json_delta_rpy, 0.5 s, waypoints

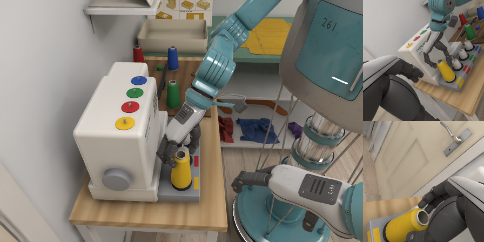R 552 3 152, 0 2 -100, 98 21 0, 46, tips 14 16 124, 21 77 126, 4 77 125. L 497 237 254, -4 -27 -96, -52 83 -21, 96, tips 15 12 123, 21 -106 124, 4 -106 125. Base. Camera 722 368 624, -31 -68 -66, -91 42 0

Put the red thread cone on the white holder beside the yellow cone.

{"right": {"position": {"x": -50.4, "y": -87.6, "z": 40.4}, "rotation": {"roll": 3.6, "pitch": -2.0, "yaw": -8.7}, "grip": 0.58, "thumb": {"thumb_x": 1.0, "thumb_y": -4.5, "thumb_z": -0.1}, "index": {"index_x": 0.0, "index_y": 5.5, "index_z": -0.1}, "middle": {"middle_x": 0.0, "middle_y": 4.5, "middle_z": 0.0}}, "left": {"position": {"x": -0.1, "y": -0.1, "z": 0.1}}}
